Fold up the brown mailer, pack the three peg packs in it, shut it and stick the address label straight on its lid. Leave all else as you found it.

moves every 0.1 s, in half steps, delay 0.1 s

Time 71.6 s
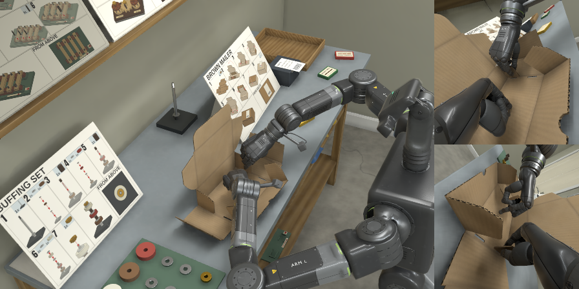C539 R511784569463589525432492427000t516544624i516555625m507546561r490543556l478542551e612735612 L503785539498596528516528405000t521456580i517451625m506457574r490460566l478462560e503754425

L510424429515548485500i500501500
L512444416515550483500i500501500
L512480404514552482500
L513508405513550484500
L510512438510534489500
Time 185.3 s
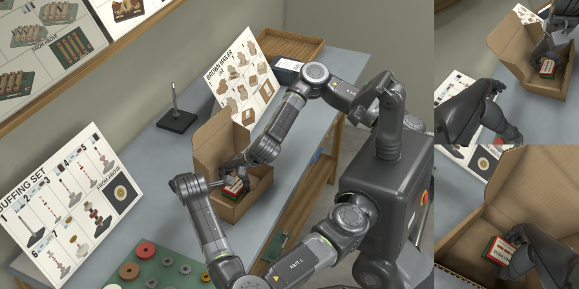C539 R498780542500600500420500560065t515507625i522587626m504587626r488587622l472589609e565712589 L466753499496599514526514405096t515512623i521394624m504394625r487393622l473397603e501728400

R505424498t500506500i499494500m500493500r500493500l500493500 L500500504t500495501i500510501m500505500r500505500l500504502
R514408491t500511500i500489500m500488500r500489500l500488500 L483512520t500494501i500509501m500505500r500505500l500505502
R525412486502498501500t500511500i500489500m500488500r500488500l500489500e517450493 L462526539t500491501i500507501m500505500r500505500l500505502
R533406488510496512500t500510500i500495500m500494500r500495500l500496500e526438493 L452536549503504499500i500507500m500505500r500505500l499505502
R537396494517492524500t500503500i500495500m500496500r500496500l500497500e538430497 L453538552505510498500t500494500i500506500m500505500r500505500l499506502
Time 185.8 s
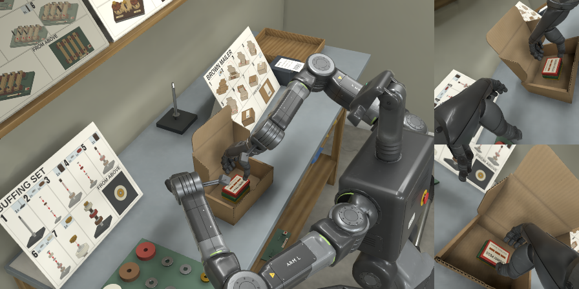C539 R501764540499600501420499559045t515516625i521577626m504576626r488576622l472577609e568704589 L462756503496599514526514405088t515505624i521405625m504399625r488399622l473407608e498728404

R536390496519490533500t500503500 L465540554513524493500t500495500i500505500m500505500r500505500l499505501
R532392499519490533500t500505499i500495499m500497499 L481542558522538489500t500495500i500506500m500505500r500505500l500502500
R521392502520492531500t500502500i500499500m500499500 L498544560528544485500t500495500i500506500m500505500r500505500l500499499
R512392506520492531500e542448493 L513540561528544485500t500495500i500506500m500505500r500505500l499497498
R507392508520490531500i500501500e546452495 L528534562528546485500t500495500i500506500m500505500r500505500l499497498
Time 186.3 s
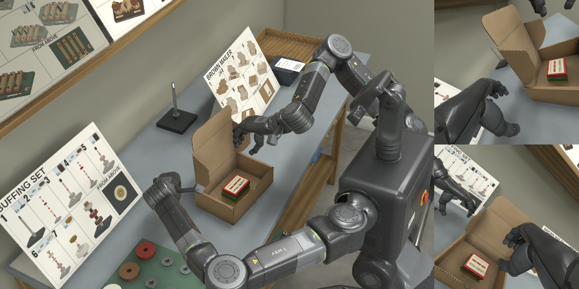C539 R507736540473595516420468551032t515523624i521571625m504571625r488572622l472574609e579687589 L454767518510596527503527404070t515496624i521415625m504407625r488407622l474418611e490734418

R505398507518490530500e542460497 L536528564528546485500t500495500i500505500m500505500r500505500l499496498
R504434505512494520500 L541522564528546485500t500495500i500505500m500505500r500505500l499492498
L543518565528546485500t500495500i500505500m500505500r500505500
L544518563525544486500t500496500i500505500m500505500r500505500e495562608
L547516565525544486500t500496500i500505500m500505500r500505500e506564618
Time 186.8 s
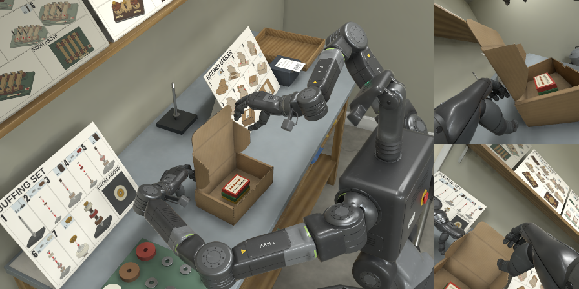C539 R507716542453585525426447540034t515522625i521572625m504571626r488572622l472574609e587679589 L464774536537584540471552419054t515489624i521423625m504415625r488415622l473412610e484747439

L552514561517530489500t500496500i500505500m500505500r500505500e512550594
L555508558510516494500t500496500i500504500m500505500r500505500e510530559
L552502547503506499500t500496500i500505500m500505500r500505500
L545502539t500496500i500504500m500505500r500505500
L532500530t500496500i500505500m500505500r500505500
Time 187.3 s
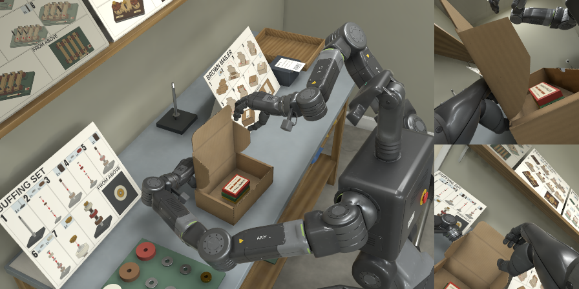C539 R507716542453585525425447540034t515522625i521572625m504571626r488572622l472574609e587679589 L477778551553574540459565436040t515483624i521431625m504423625r488423622l472410609e486759459

L524500524t500496500i500504500m500505500r500505500
L516500513t500496500i500504500m500505500r500505500
Lt499496500i500504500m500505500r500505500
Lt499496500i500504500m500505500r500505500
Lt500496500i500505500m500505500r500505500
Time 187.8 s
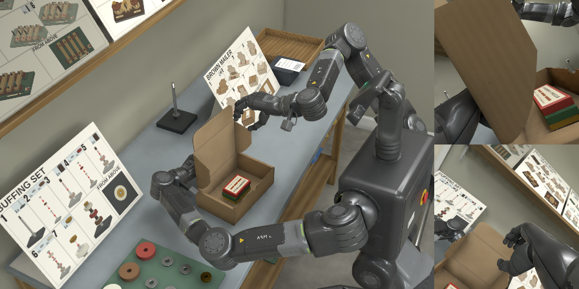C539 R507716542453585525425447540034t515522625i521572625m504571626r488572622l472574609e587679588 L482778556553574540459564436027t515477624i521438625m504431625r488431622l472410609e487760461

Lt500496500i500505500m500505500r500505500
Lt500496500i500504500m500505500r500505500
R501496503498500499500t500501500i500498500m500499500r500498500l500498500 Lt500496500m500505500r500505500
R480492517484502492500 Lt500496500m500505500r500505500
R454486532470502484500 Lt500496500m500505500r500505500
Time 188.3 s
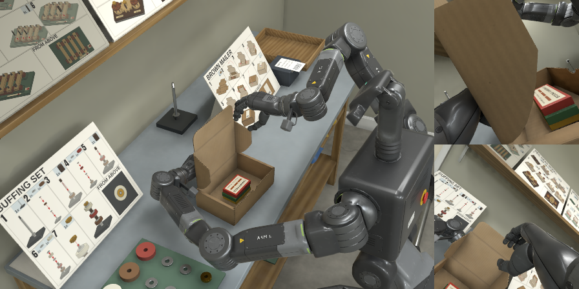C539 R507716542454585525425447541034t515522625i521571625m504571626r488572622l472574609e587679589 L482778556553574540459564436015t515471624i521443626m504439625r488439622l472410609e487760461

R439484543461502480500 Lt500496500
R437484546457502478500 Lt500496500
R439486543457502478500e478534511 Lt500496500
R442492542461502480500e472530501 Lt500498499i500502499m500501500
R454510532477500488500 Lt501492497i500505498m500502499
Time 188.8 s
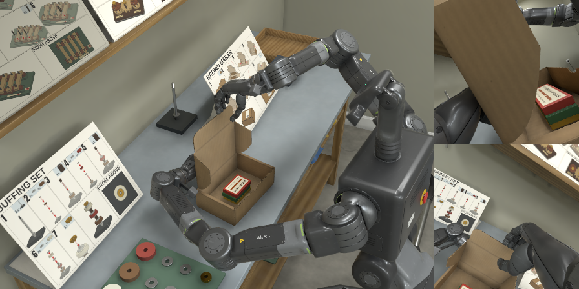C539 R492713551471596495419479555032t515523625i521570625m504570626r488570622l472572609e583688594 L482778556553574540459564436006t515465625i521444625m504444625r488444622l472410609e487760460

R466530523491500495500 Lt500500499i500501500m499500500l500504500
R484542510 Lt500495499i500502500m500501500l500509500
R498542504 Lt501490497i500504498m500502499l500513500
R504534500 Lt502482493i499509496m500505497l500515500
R504526500t500503500i500498500m500497500r500497500l500498500 Lt501488495i499506497m500503498l500516500
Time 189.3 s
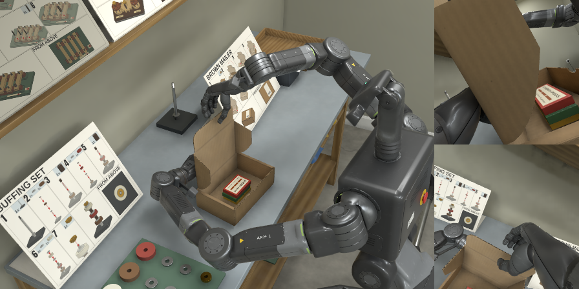C539 R484721555477596484418490557032t515523625i521570625m504570626r488570622l472572609e578695595 L482778556553574540459564436000t516458622i521447624m504446625r488444622l472420609e487760460

R504514500t500506500i500495500m500494500r500494500l500495500 Lt500499500i500502500m500499501l500517500
Rr500494500l500495500 Lt500505502i500500501m500497502
Rt500506500i500495500m500494500r500494500l500495500 Lt500505501
Rt500505500i500495500m500494500r500494500l500495500 Lt500505502i500498500m500497501
Rt500505500i500495500m500494500r500494500l500495500
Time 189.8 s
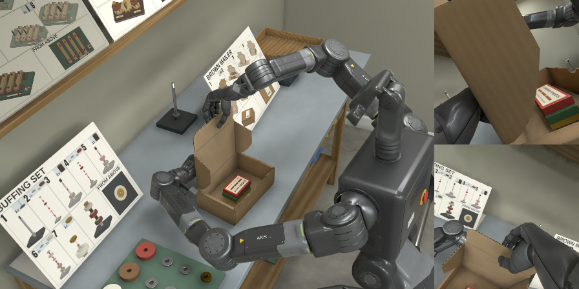C539 R484725555477596485418490557020t515529625i521564625m504564626r488564622l472567609e578697596 L482778556553574540459564436000t515459623i521446625m504446625r488444622l472441609e487760460

Rt500505500i500495500m500494500r500494499l500494500 Lm500499500
Rt500505500i500495500m500494500r500494499l500494500
Rt500506500i500495500m500494500r500494500l500494500
Rt500506500i500495500m500494500l500494500
Rt500506499i500494500m500496499r500497500l501495500
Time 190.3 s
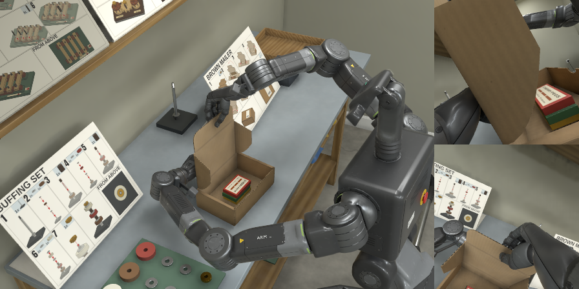C539 R484725555477596485419490557003t515537625i521557626m504554626r488554622l472558609e578697596 L482778556553574540459564436003t515462624i521444625m504444625r488444622l472442609e487760460

Rt500506498i500498499r500495500l501494500
Rt501517494i499493497m500495497
Rt503527488i499489494m500493496r500496498
Rt503530485i499487494m501492495r501494497l500498499
Rt503530486i499486494m501491496
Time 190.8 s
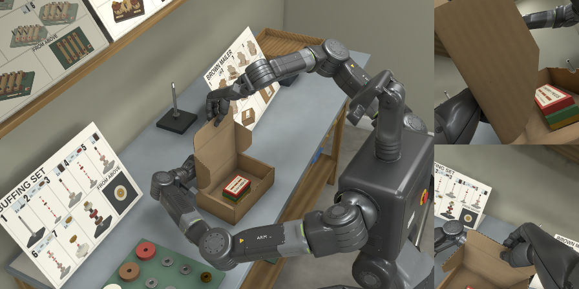C539 R484725555477596485418490557000t515540625i521553625m504552626r487551623l472551610e578697596 L482778556553574540459564436003t515462624i521444625m504444625r488444622l472442609e487760460

Rt503528487m501491496r501496498
Ri499484493
R504498500503500504500
R515500492517502524500
R529504484532502551500e530484516
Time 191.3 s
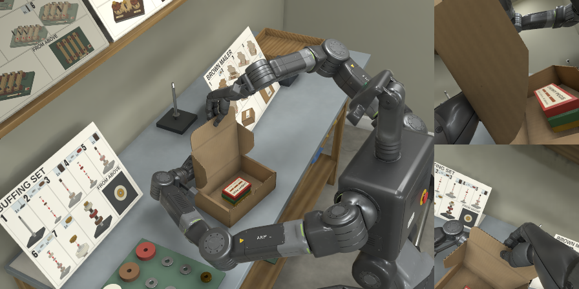C539 R484725555476596485418489557000t516541624i519554625m504552626r487549622l472549609e578697597 L482778556553574540459564436003t515462624i521444625m504444625r488444622l472442609e487760460

R536510478538498561500
R534516477537496555500
R528524481537498551500
R525532486535498550500t501526487i500481492m500491495
R522540489534496547500e469530491
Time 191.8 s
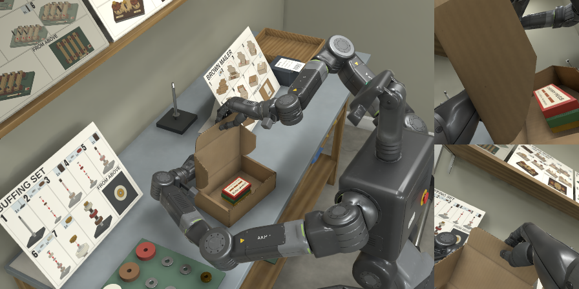C539 R490726551434575512436437543000t517542624i519556626m504552626r487549621l472550609e582696599 L482778556553574540459564436003t515462624i521444625m504444625r488444622l472442609e487760461

R520546492533498544500e461532484
R515550497534498543500t502525488i504482493l501499500e455546483 Lt501501500
R512554499534500543500e451572490 Le501502498
R506556501532500542500e454590497
R501554503532500539500t500520491i498485494m502491496r501496498e465596502
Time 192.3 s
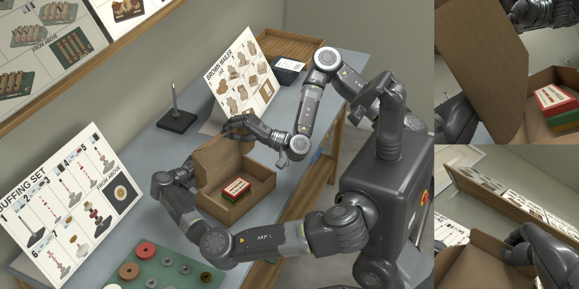C539 R494732548410534527469406516000t519545623i522557626m503554627r487552622l473551610e573705597 L482778556553574540458564436003t515463624i521444625m504444625r488444622l472442609e487760461

R495548506529502526500t499509496i498495498m501497498r500498499l500499500e479582505
R490546511525504513500t500502499i499502500m499500500r500499500l499500500e490564506
R487540511520508501500t500501499i500503501m499500500r500500499l499502500e496550507
R486536510516510495500t500501499i500503500m500500499r501500499l501501499e496544503 Lt500499500
R490524506510508494500t501500499i500503500m500500499r501500499l500503500e500528504
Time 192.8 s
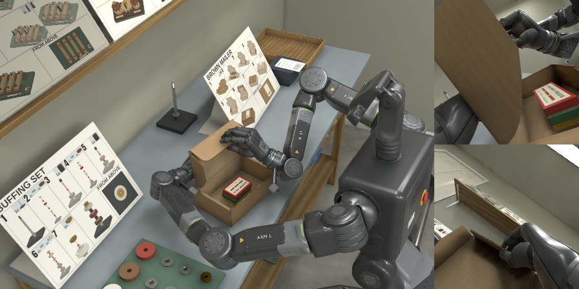C539 R492742550407508535489401491002t518541624i521558626m502558628r486556624l472552610e569723598 L482778556554574540458564436004t515463624i521444625m504444625r488444622l472442609e487760461

R496510503t501501499i500501499m500497498r501497499l500502500
R508494493490498493500t500494499i500505499m501503498r500508500l499508500e510512512
R522480484479494489500t498486500i500510499m502508497r501508498l500514500e518518521
R530470482473494486500t497485501m502510498r501508498l500511500e518508521
R532464483473494483500t498495501i500502500m502503498r501503498
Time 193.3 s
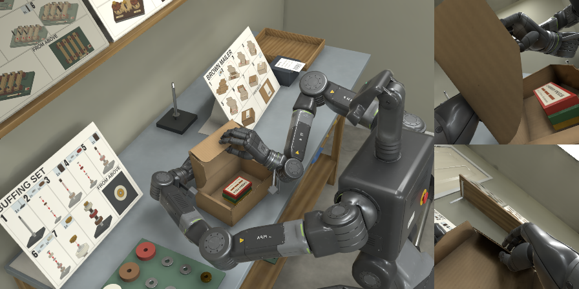C539 R492743549408514536483402493016t518534623i521566625m503565626r487564623l472561609e570728600 L482778556554574540458565436003t515462624i521444625m504444625r488444622l472442609e487760461

R532454478471498478500t499496501i500503500m501504499r500506499l500507500
R535442476471500474500t499495500i500506499m500504500r500508500l500509500
R539434473471500469500i500505500r500506500e504464497
R538436475471502469500t500496500i500501500m499501501r500502500e498464495
R528458481482500479500i500498501e497476492
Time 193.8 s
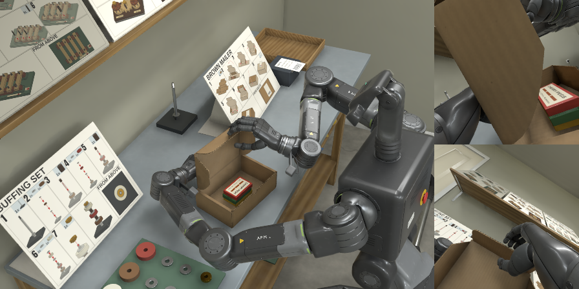C539 R501731543413542526462409518036t515523624i521575625m504573625r488574621l473574610e573723602 L482778556553574540459564436003t515462624i521444625m504444625r488444622l472442609e487760460

R513486493493500492500t500499500i500498500
hold
hold
R491480509482502486500t500498500i500502500m500502500r500502500l500502500 L513496496500510500500
R477464517465502473500t500495500i500505500m500505500r500505500l500505500 L523496491500516500500
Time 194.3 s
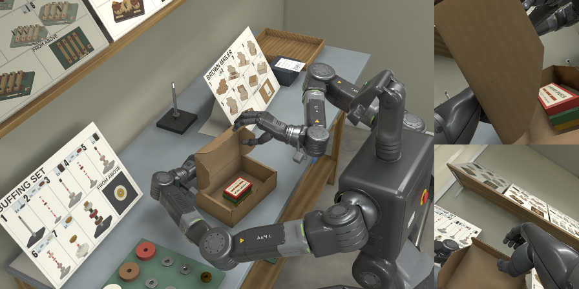C539 R504727541417552523454415526036t515521624i521573625m504573625r488574621l473575609e572720601 L482778556553574540459564436003t515462624i521444625m504444625r488444622l472442609e487760461

R472458524455502465500e511494510 L517496493502512501500
R471464525455502465500
R467480528454502467500 L503498499500502500500
R463502532455502465500
R464522535457502466500
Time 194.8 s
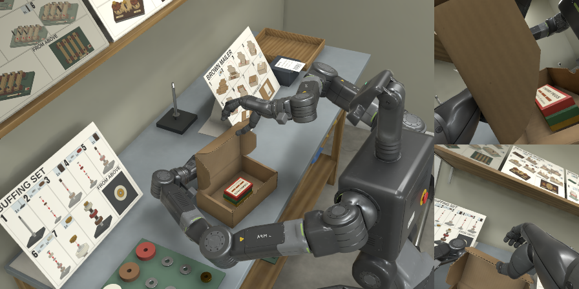C539 R497720545437578499434447553046t515516624i521578625m504578625r488578621l473580609e573720602 L485778555556574536453565440003t515462624i521444625m504444625r488444622l472442609e487760462

R470532532458500469500
R486530518473500482500 Li500501500
R503522504e504512505
R514516490504502505500
R523518483509502509500
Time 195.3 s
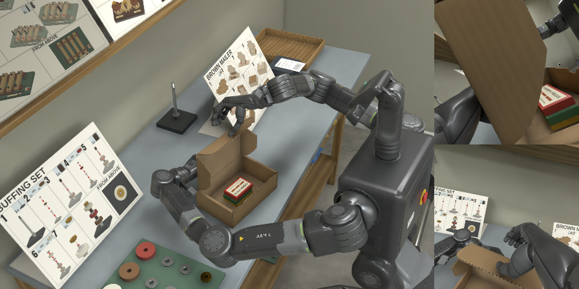C539 R491727550455586476426479564046t515516624i521578625m504578625r488578621l473580609e573727603 L484778555557574536453565440002t515462624i521444625m504444625r488444622l472442609e487760463

R523526483511500510500
R519532485509500509500t499499500 Li500499500
R514534490507500508500
R511532492507500508500t499498500
R506530497507500508500
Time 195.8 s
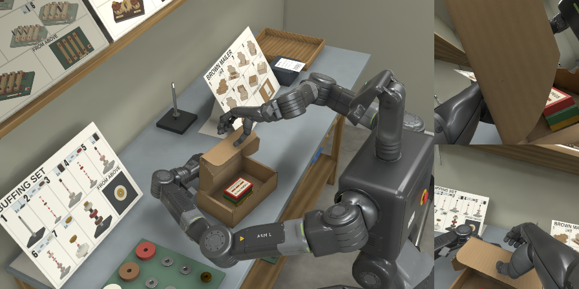C539 R495734547448584483429469563046t516517624i521578625m504578625r488578621l473580609e574731604 L485778555557574536453565440003t515462624i521444625m504444625r488444622l472442609e487760463

R505528498505500507500t499502500i500497500m500497500r500498500l500498500
R515532488498500499500t499503500i500498500m500499500r500495500l500495500
R528538476495500493500t500514498i500493499m500496499e496514498
R536536469506500505500t501524494i500487497m501493498r500495500l500495500
R540534467522500523500t502533489i499481496m501490498r500496500
